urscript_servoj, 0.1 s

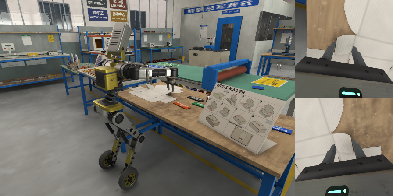R joints 87 35 -97 82 81 -72 55, 556 -171 58, 21 3 -98, -8 -100 -5, 51. L joints 87 30 -96 73 84 -71 40, 581 162 59, 20 -7 -98, -7 -100 5, 52. Torso joints 345. Base. Camera -740 -1174 576, 65 68 -35, 72 -70 -1
servoj([1.5262, 0.6054, -1.6898, 1.4341, 1.4124, -1.2562, 0.9545]) # right
rq_move(136) # right
servoj([1.5135, 0.5247, -1.6682, 1.2656, 1.4697, -1.2426, 0.6978]) # left
rq_move(133) # left
set_torso([0.345])
set_base([0.000, 0.000, 0.0000])

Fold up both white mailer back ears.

servoj([1.5418, 0.5547, -1.6650, 1.4168, 1.4343, -1.2767, 0.9752]) # right
rq_move(140) # right
servoj([1.5303, 0.4827, -1.6467, 1.2655, 1.4870, -1.2649, 0.7282]) # left
rq_move(138) # left
set_base([0.000, 0.000, -0.0001])
